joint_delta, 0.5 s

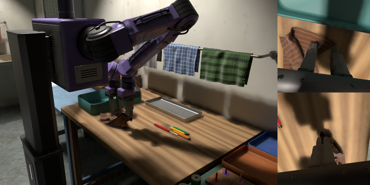R joints 113 23 43 138 -89 -58 38, 267 -98 92, 0 0 -100, -100 1 0, 3. L joints 53 43 90 126 -95 -103 26, 312 93 45, 0 0 -100, 100 -1 0, 32. Torso joints 822. Base. Camera -330 -939 536, 58 75 -32, 79 -62 -1

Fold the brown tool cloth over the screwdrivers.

R500500500500499500500501 L476488480456442550465500 B500500500
